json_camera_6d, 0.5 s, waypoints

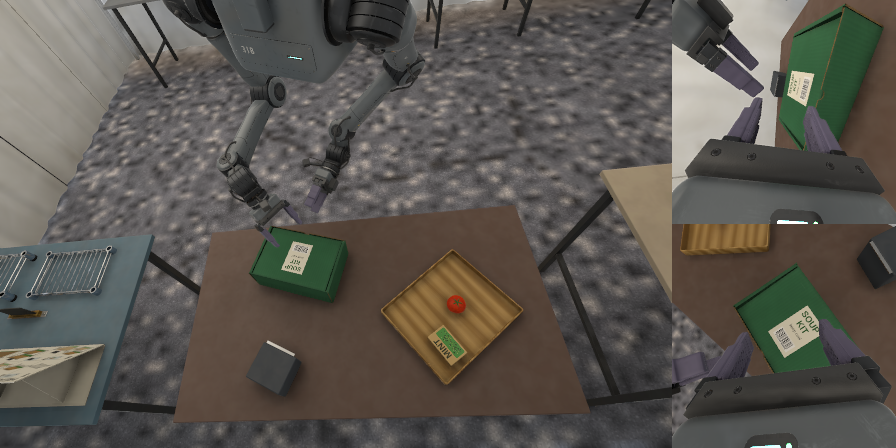R -157 25 1053, 56 72 42, -65 69 -32, 93. L -80 -61 1130, -42 90 -13, 23 24 94, 59. Base. Camera 1107, -14 -52 -84
{"right": {"position": [-0.157, 0.025, 1.053], "rotation": [0.515, 0.094, -0.852, -0.650, 0.690, -0.317], "gripper": 0.093}, "left": {"position": [-0.080, -0.061, 1.130], "rotation": [-0.881, -0.363, 0.304, 0.228, 0.238, 0.944], "gripper": 0.059}, "base": [0.000, 0.000, 0.000]}

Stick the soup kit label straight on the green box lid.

{"right": {"position": [-0.167, 0.006, 1.031], "rotation": [0.515, 0.094, -0.852, -0.649, 0.692, -0.316], "gripper": 0.094}, "left": {"position": [-0.080, -0.064, 1.127], "rotation": [-0.881, -0.362, 0.305, 0.227, 0.242, 0.943], "gripper": 0.060}, "base": [0.000, 0.000, 0.000]}
